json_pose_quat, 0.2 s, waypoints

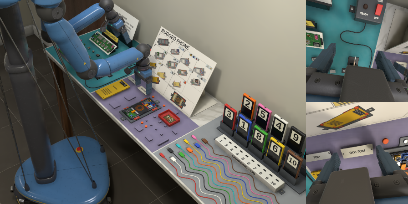R 467 -12 830, 0 0 -100, 44 -90 0, 85. L 402 269 967, 34 6 -94, 45 -89 11, 94. Base. Camera 189 -1775 2235, 14 75 -65, 98 -18 0
{"right": {"position": [0.467, -0.012, 0.830], "rotation": [0.001, 0.974, 0.229, -0.001], "gripper": 0.085}, "left": {"position": [0.402, 0.269, 0.967], "rotation": [0.013, 0.956, 0.237, 0.172], "gripper": 0.094}, "base": [0.000, 0.000, 0.000]}

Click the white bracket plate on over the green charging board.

{"right": {"position": [0.467, -0.012, 0.818], "rotation": [0.000, 0.974, 0.228, 0.006]}, "left": {"position": [0.402, 0.269, 0.968]}}
